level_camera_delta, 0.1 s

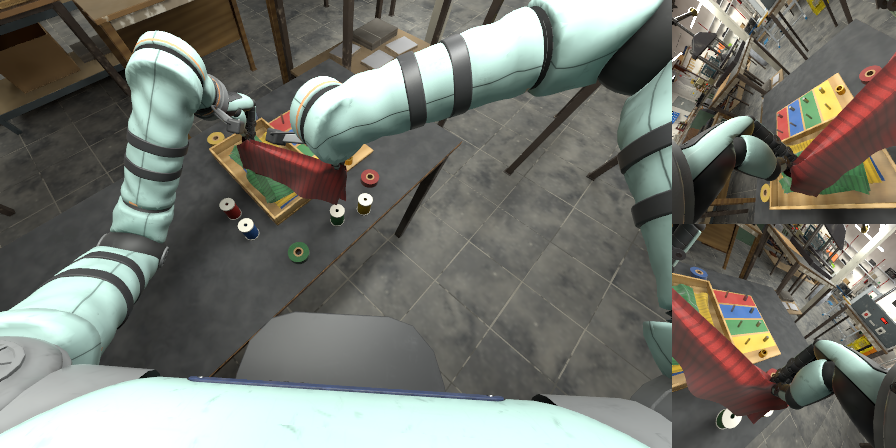R 0 374 319, -8 100 -1, 34 4 94, 0, tips 11 33 103, 19 40 105, 5 45 104. L -182 374 389, -8 100 -2, -33 -5 -94, 0, tips 9 -39 102, 18 -37 104, 1 -45 104. Base. Camera 582, -1 90 44, 100 1 0

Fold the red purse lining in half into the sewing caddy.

R473500506499508504500t506529484i495475485m500492495 L478500520500508503500t509474483i496521486m503510495 B500500500
